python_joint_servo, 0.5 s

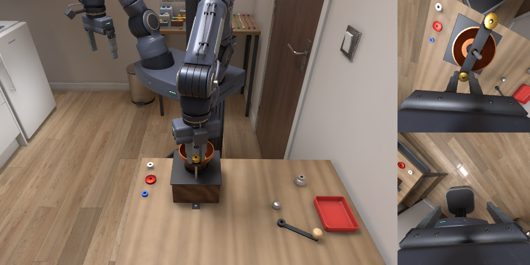R joints -4 17 33 106 -26 74 47, 367 -87 1129, 0 0 -100, 0 -100 0, 110. L joints 9 35 -24 79 -5 59 31, 495 437 1001, 0 0 -100, -83 56 0, 24. Torso joints 584. Base. Camera 924 778 1500, -63 -49 -61, -61 79 0
right.servo_j([-0.064, 0.302, 0.567, 1.850, -0.461, 1.284, 0.817])
right.gripper.move(0.110)
left.servo_j([0.151, 0.609, -0.413, 1.379, -0.088, 1.032, 0.535])
left.gripper.move(0.024)
torso.move(0.584)
base.move(0.000, 0.000, 0.000)

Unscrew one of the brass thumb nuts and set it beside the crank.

left.servo_j([-0.010, 0.669, -0.687, 1.378, 0.113, 1.033, 1.572])
left.gripper.move(0.014)
